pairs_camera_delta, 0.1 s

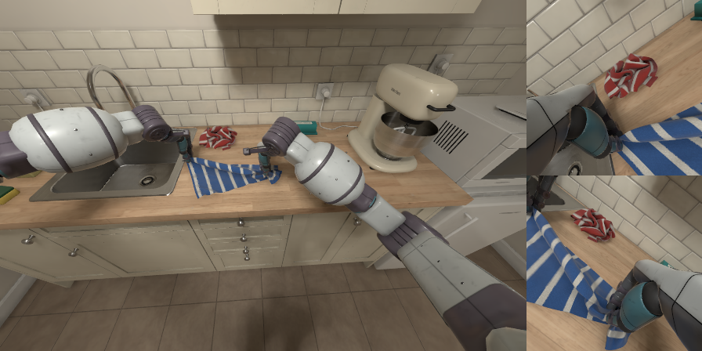R 9 -24 718, 0 72 70, -18 -69 70, 0, tips 22 47 154, 30 66 155, 6 62 155. L -330 -85 776, 0 71 71, 5 71 -70, 0, tips 21 -43 155, 29 -60 154, 6 -59 154. Base. Head -5 45. Camera 1449, 0 -71 -71

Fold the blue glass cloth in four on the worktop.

R: position x=-6 y=+5 z=+3 rotation rx=+0.1 ry=+0.0 rz=+0.0 thumb thumb_x=+1 thumb_y=+16 thumb_z=-5 index index_x=-1 index_y=-11 index_z=-4 middle middle_x=+1 middle_y=-6 middle_z=-3 | L: position x=-7 y=+1 z=+2 thumb thumb_x=+2 thumb_y=-20 thumb_z=-6 index index_x=+0 index_y=+9 index_z=-4 middle middle_x=+0 middle_y=+3 middle_z=-2 | base forward=+0 left=+0 turn_left=+0.0
